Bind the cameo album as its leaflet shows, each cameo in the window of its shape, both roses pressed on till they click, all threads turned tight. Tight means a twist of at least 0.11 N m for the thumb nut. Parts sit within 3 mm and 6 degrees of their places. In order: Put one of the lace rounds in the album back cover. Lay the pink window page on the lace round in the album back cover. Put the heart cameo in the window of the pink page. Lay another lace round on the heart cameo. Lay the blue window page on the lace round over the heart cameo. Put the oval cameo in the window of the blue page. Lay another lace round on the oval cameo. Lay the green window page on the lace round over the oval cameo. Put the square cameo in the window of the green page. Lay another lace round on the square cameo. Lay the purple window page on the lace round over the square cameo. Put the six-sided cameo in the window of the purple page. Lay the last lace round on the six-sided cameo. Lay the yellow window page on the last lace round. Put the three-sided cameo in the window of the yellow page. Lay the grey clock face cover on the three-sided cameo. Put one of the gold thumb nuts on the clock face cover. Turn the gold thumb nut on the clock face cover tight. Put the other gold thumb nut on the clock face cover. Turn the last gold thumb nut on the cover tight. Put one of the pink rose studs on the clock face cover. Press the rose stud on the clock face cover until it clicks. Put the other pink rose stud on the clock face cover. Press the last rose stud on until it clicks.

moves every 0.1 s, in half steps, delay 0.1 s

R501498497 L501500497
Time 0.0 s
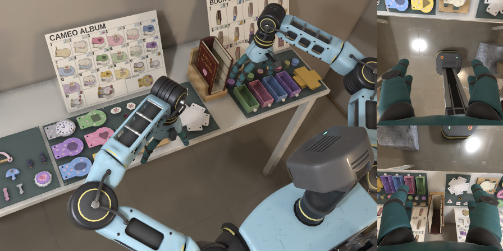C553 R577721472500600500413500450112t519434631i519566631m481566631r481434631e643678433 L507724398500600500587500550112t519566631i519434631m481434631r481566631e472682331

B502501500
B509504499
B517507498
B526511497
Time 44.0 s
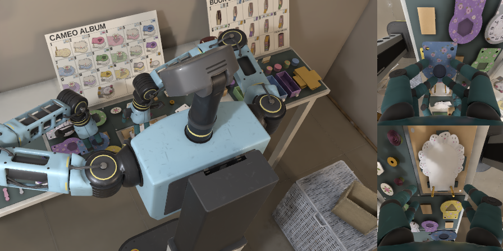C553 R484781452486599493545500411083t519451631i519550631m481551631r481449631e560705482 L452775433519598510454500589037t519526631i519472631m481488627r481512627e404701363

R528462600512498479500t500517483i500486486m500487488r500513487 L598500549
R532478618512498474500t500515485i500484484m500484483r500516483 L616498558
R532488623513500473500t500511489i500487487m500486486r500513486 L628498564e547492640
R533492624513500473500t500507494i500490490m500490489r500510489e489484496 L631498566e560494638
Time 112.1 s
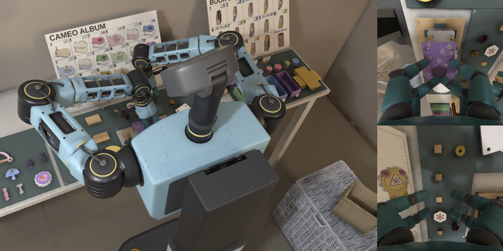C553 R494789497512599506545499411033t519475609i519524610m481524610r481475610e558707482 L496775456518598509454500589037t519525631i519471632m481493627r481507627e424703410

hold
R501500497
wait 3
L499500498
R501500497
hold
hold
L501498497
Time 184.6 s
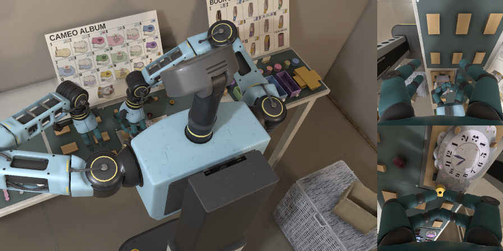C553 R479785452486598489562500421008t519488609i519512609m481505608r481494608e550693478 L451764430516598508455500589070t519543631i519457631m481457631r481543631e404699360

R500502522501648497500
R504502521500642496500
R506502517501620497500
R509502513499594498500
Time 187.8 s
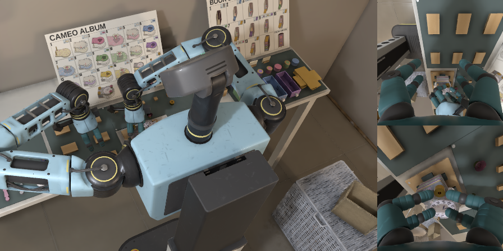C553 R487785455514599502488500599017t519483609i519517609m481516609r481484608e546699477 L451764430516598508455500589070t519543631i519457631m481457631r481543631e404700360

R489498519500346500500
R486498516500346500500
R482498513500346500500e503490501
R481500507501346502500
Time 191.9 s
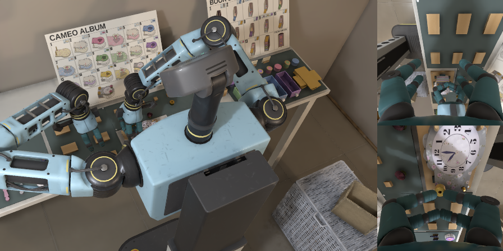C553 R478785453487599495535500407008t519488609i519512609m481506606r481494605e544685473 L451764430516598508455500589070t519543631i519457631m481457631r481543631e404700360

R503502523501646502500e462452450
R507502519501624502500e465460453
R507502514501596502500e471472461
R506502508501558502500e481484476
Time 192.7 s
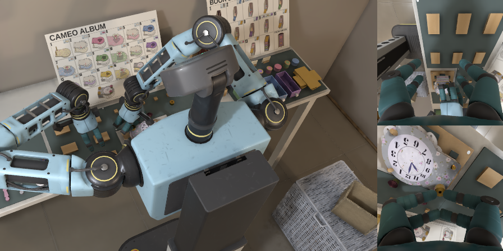C553 R479785458488599508442500419008t519488609i519512609m481506606r481494605e537675462 L452764430516598508455500589070t519543631i519457631m481457631r481543631e404699360

hold
R502500499500496500500t500504498i500495497m500499499r500502499
R502498499500490500500t500501500i500501500m500501500r500501500
R500498496501468502500t500498500i500502500m500502500r500498500
R498500492501442502500t500495500i500505500m500504500r500496500
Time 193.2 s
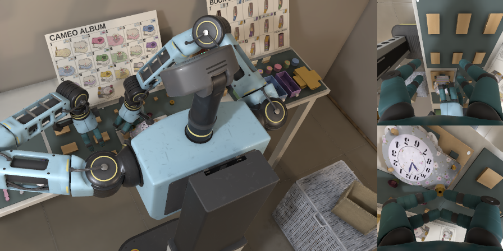C553 R478785458489599507444500417009t519488609i519513609m481507606r481493606e537675463 L451764430516598508455500589070t519543631i519457631m481457631r481543631e404699360

R497500486501408502500t500496500i500504500m500507500r500493500
R499500480500378500500m500507502r500493502
R502500477500360500500m500506502
R506500477500350500500m500504502r500496502
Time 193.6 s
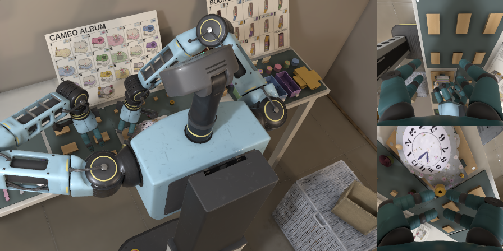C553 R478785455486599501494500400017t519484609i519517609m481513607r481487607e540678467 L451764430516598508455500589070t519543631i519457631m481457631r481543631e404699360

R512500479501346502500r500498502
R515498481501344502500
R519500484501346502500m500501501r500499501
R522500487500346500500
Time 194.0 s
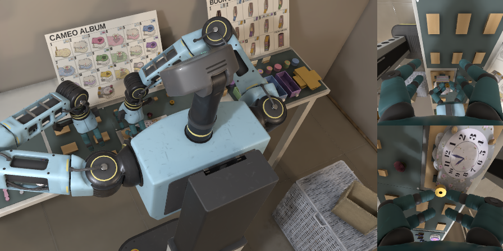C553 R479785451491599490573500432017t519484609i519517609m481516608r481484609e545687474 L451764430516598508455500589070t519543631i519457631m481457631r481543631e404699360

R524500490500346500500
R527500496500344500500e501530506
R525500501498344501500e496522502
R526500507500344500500
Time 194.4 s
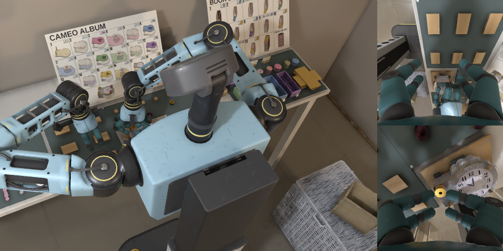C553 R483785450502599487599500513017t519484609i519517609m481517609r481484609e547694477 L451764430516598508455500589070t519543631i519457631m481457631r481543631e404699360

R521500512500346500500
R521500514500346500500
R514498520500346500500
R511498521500344500500
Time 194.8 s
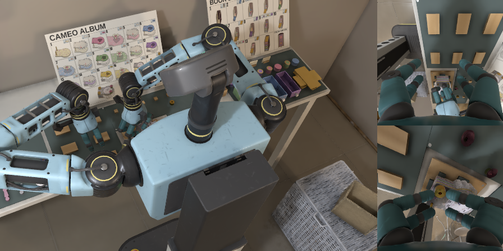C553 R487785452512599493552500585017t519484609i519517609m481517609r481484609e546696476 L451764430516598508455500589070t519543631i519457631m481457631r481543631e404699360

R505500524500344500500e494500496
R500500522500346500500e493492495
R495500521500346500500e496494497
R491498518500346500500e500498500
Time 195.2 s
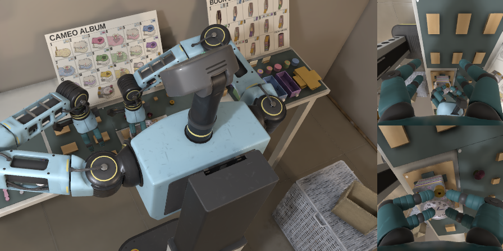C553 R487785457513599504467500594017t519484609i519517609m481517609r481484609e545697476 L451764430516598508455500589070t519543631i519457631m481457631r481543631e404700360

R486498516501344502500e503496501
R484500512501346502500
R481500507503348501500
R479498504503354501500
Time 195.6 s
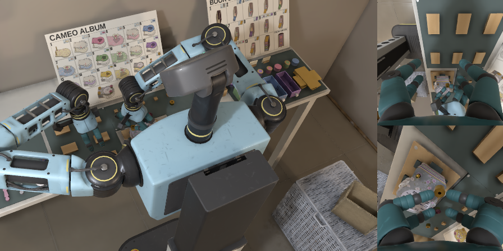C553 R484785459504599512406500533017t519484609i519517609m481517609r481484609e546696476 L451764430516598508455500589070t519543631i519457631m481457631r481543631e404700360

R482498500502374499500
R487498497500402500500e498482496
R494500496500440500500e494472492
hold
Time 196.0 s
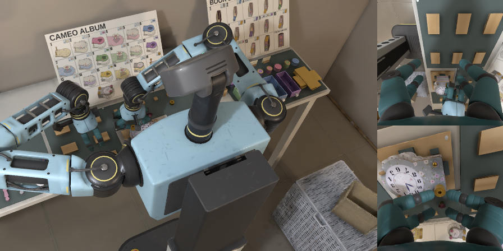C553 R481785459495599513406500466017t519484609i519517609m481517609r481484609e547695477 L451764430516598508455500589070t519543631i519457631m481457631r481543631e404700360

hold
hold
hold
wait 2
R502498499500504500500t500505500i500495500m500495500r500505500
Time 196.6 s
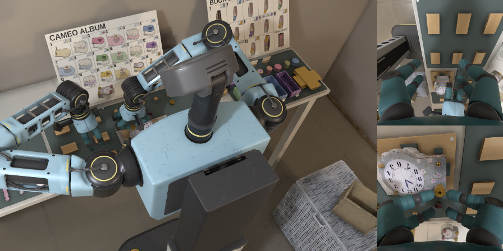C553 R480785459494599513409500459017t519484609i519517609m481517609r481484609e546692476 L451764430516598508455500589070t519543631i519457631m481457631r481543631e404700360

R503498501500506500500
R504498500500508500500t500505500i500495500m500495500r500505500
R504500500500514500500t500501499i500499499m500499499r500501499
R507500501500532500500t500503498i500495497m500496497r500504497
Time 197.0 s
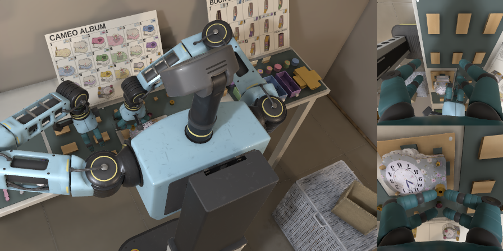C553 R481785459494599513408500462009t519488609i519513609m481512609r481488609e546692476 L452764430516598508455500589070t519543631i519457631m481457631r481543631e404700360

R512502501500558500500t500504498i500494497m500495497r500505497
R516500501500592500500t500504498i500494497
R521500498500620500500i500493496m500497498r500503498
R524502495500640500500t500505497i500492496m500497499r500503499
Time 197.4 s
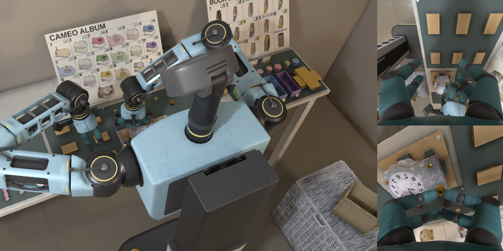C553 R482785460499599513400500497009t519488609i519513609m481508606r481493606e545692475 L452764430516598508455500589070t519543631i519457631m481457631r481543631e404700360

R524502490502648499500t500506496i500491495m500497498r500503498e487500493
R520502486502652499500e487500493
R518502482502654499500t500507496i500490494m500497498r500503498e490498494
R514502479500654500500e494500496
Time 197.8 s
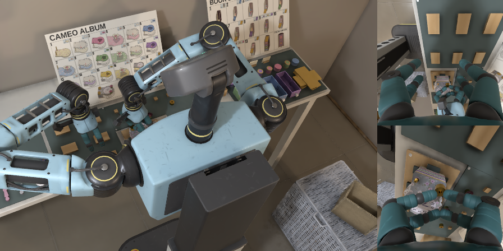C553 R486785458510599509431500573008t519488609i519513609m481507606r481494606e544692474 L452764430515598508455500589070t519543631i519457631m481457631r481543631e404700360

R509502478500654500500i500489493m500496497r500504497
R503502479500654500500
R498502479499654498500
R494502479499654498500
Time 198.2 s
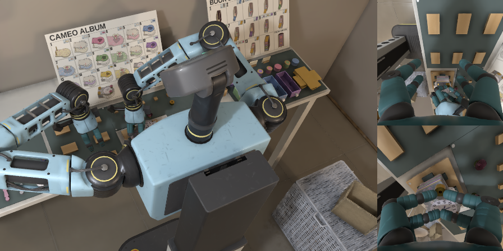C553 R487785454513599499512500599008t519488609i519513609m481506605r481494605e543692474 L451764430516598508455500589070t519543631i519457631m481457631r481543631e404700360

R490502480499654498500e502492499
R486502485500656500500e500482496
R483502488500656500500e499478494
R481502494500654500500e498474492
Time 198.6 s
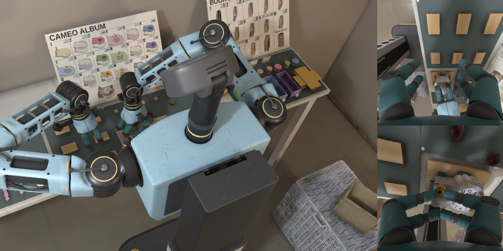C553 R485785451507599489584500553008t519488609i519512609m481506605r481494605e544690474 L451764430516598508455500589070t519543631i519457631m481457631r481543631e404700360

R481502498498654501500i500490493m500497498r500503498e494470487
R480502505498654501500
R480502510498654501500
R482502513498654501500
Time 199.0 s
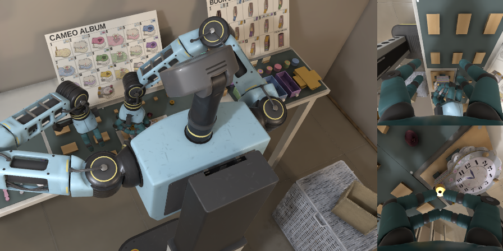C553 R481785450496599487595500469008t519488609i519512609m481506605r481494605e543685472 L451764430516598508455500589070t519543631i519457631m481457631r481543631e404699360

R487502518500654500500
R491502522500654500500e479464466
R496502524500654500500i500490494e491486487
R501502524501652502500e500500500
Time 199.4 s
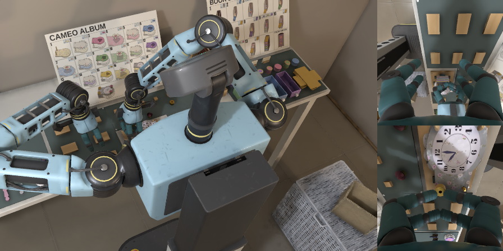C553 R478785453488599495536500407008t519488609i519513609m481506605r481494605e539677466 L451764430516598508455500589070t519543631i519457631m481457631r481543631e404700360

R504502522501646502500r500502499e495498494
R507502519501624502500
R507502514501596502500
R506502508501560502500
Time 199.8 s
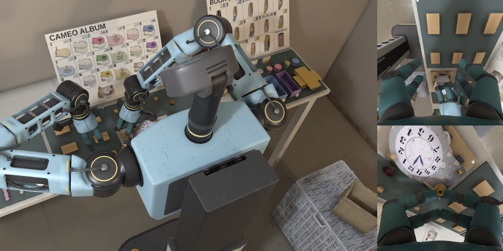C553 R478785457488599505459500409008t519488609i519513609m481506606r481494606e538676464 L452764430516598508455500589070t519543631i519457631m481457631r481543631e404700360

hold
hold
R502502499500502500500
hold
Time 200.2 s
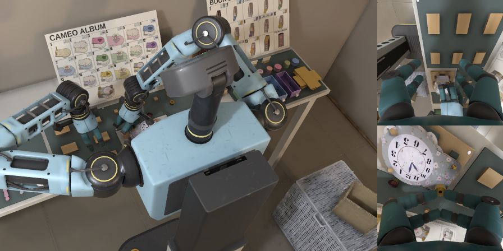C553 R479785458488599508442500418008t519488609i519513609m481506606r481494606e536675462 L452764430516598508455500589070t519543631i519457631m481457631r481543631e404700360

hold
R502500499500496500500t500503498i500495497m500499499r500501499
R501500497501490502500t500501500i500501500m500500499r500501500
R499500494501470502500t500498500i500502500m500502500r500498500
R497500490501444502500t500495500i500505500m500504500r500496500
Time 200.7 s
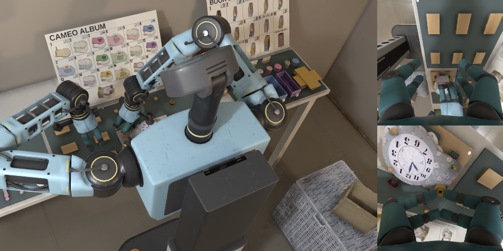C553 R478785458488599508444500417009t519488609i519513609m481507606r481494606e537675462 L451764430516598508455500589070t519543631i519457631m481457631r481543631e404700360

R497500486500408500500t500495500m500504500r500495500
R499498480500378500500i500502500m500505500r500494500
R503498479500358500500t500499500m500505502r500495502
R506498477500350500500m500505502r500495502
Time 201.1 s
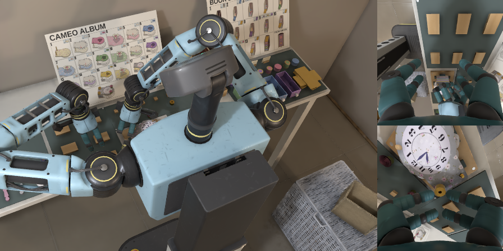C553 R478785455486599501494500400018t519483609i519517609m481512606r481488606e540678467 L451764430516598508455500589070t519543631i519457631m481457631r481543631e404700360

R512500479500346500500m500504502r500497502
R514500479501346502500m500502502r500498502
R519500484499344503500
R522500487498346501500m500501501r500499501
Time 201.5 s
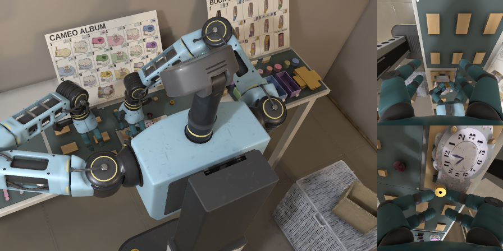C553 R479785451491599490573500432017t519483609i519517609m481516608r481484609e545687474 L451764430516598508455500589070t519543631i519457631m481457631r481543631e404700360

R525500492500344500500
R526500498500346500500e498530505
R526500503500344500500e496522502
R525500505500344500500e493516499
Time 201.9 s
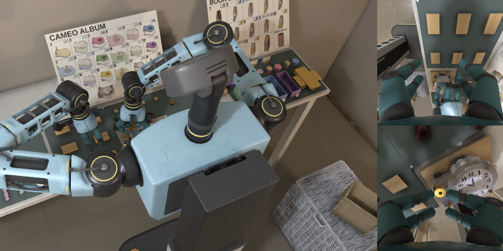C553 R483785450502599487599500514017t519483609i519517609m481516609r481484609e547694477 L451764430516598508455500589070t519543631i519457631m481457631r481543631e404700360

R523500511500344500500e492512497
R519500515500346500500
R514500520500346500500
R511498521500346500500
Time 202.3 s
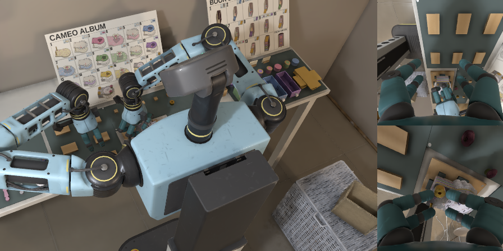C553 R487785452512599493552500586017t519483609i519517609m481516609r481484609e546696476 L451764430516598508455500589070t519543631i519457631m481457631r481543631e404700360

R504498522500346500500
R500500522500346500500e494496496
R495500521500344500500
R492500520500344500500
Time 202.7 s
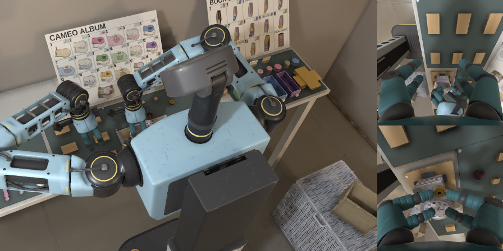C553 R487785457513599505466500594017t519483609i519517609m481516609r481484609e545697476 L451764430516598508455500589070t519543631i519457631m481457631r481543631e404700360

R486498516500344500500
R482498513502346499500
R481498507500348500500
R481500503500354500500
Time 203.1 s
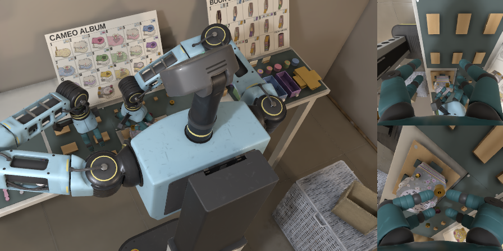C553 R484785459505599513406500533017t519483609i519517609m481516609r481484609e545696476 L451764430516598508455500589070t519543631i519457631m481457631r481543631e404699360

R484500499501376502500e509498504
R487500497501404502500e502488499
R494498496501442502500e498484496
hold
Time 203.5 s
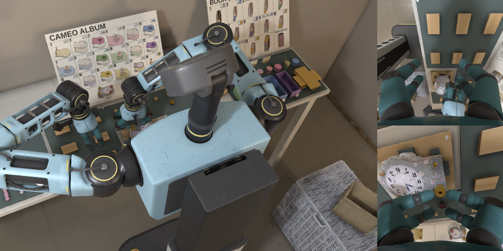C553 R481786460495599513406500466017t519483609i519517609m481516609r481484609e547696477 L451764430516598508455500589070t519543631i519457631m481457631r481543631e404699360

hold
hold
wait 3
R502500499500504500500t500505500i500495500m500495500r500505500
R503500501500506500500
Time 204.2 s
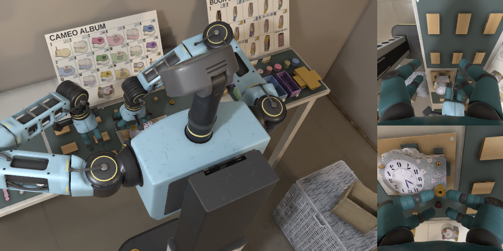C553 R481785459494599513409500459017t519483609i519517609m481516609r481484609e547694476 L451764430516598508455500589070t519543631i519457631m481457631r481543631e404700360

R504500500500508500500t500505500i500495500m500495500r500505500
R504500500500514500500t500501499i500499499m500499499r500501499
R507500501502532499500t500503498i500495497m500496498r500504498
R512500501502558499500t500504498i500494496m500496497r500505497
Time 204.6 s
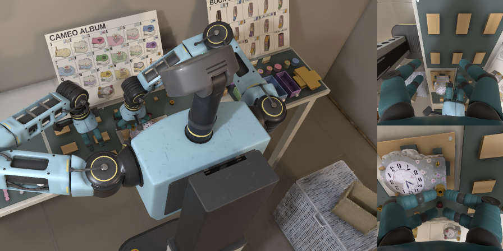C553 R481785459495599513407500463010t519488609i519513609m481512609r481489609e547694476 L452764430516598508455500589070t519543631i519457631m481457631r481543631e404700360

R516500501500592500500t500504498i500494497m500495497
R521500498500620500500r500503498
R524500495500640500500t500505497i500492496m500497499r500503498e488504495
R524500490500650500500t500506497i500492495m500497499e487498493
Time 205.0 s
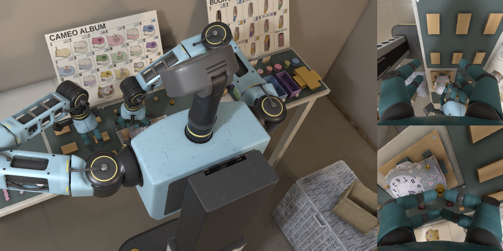C553 R483785460501599514400500507008t519488609i519512609m481507606r481493606e545694476 L452764430516598508455500589070t519543631i519457631m481457631r481543631e404700360

R521500485502652499500e490498494
R518500482502654499500t500507496i500490494m500497498r500504498
R513500480502654499500
R509502478500654500500
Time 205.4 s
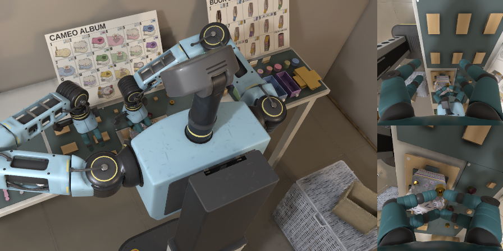C553 R487785458511599508440500580008t519488609i519512609m481506606r481494606e544694475 L452764430516598508455500589070t519543631i519457631m481457631r481543631e404700360

R502502477500654500500
R497502477500654500500e503496501
R494502479500654500500r500503498
R488502481500654500500t500506496i500491494r500502498
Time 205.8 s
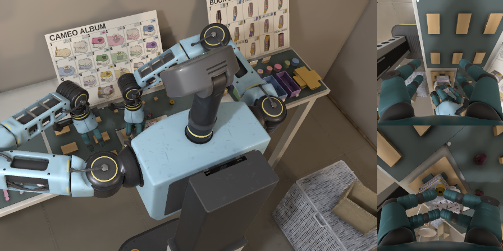C553 R487785454513599496524500597008t519488609i519512609m481506606r481494606e544695475 L452764430516598508455500589070t519543631i519457631m481457631r481543631e404700360

R486502485500654500500
R481502489500654500500
R481502494500654500500
R479502499500654500500e496472491
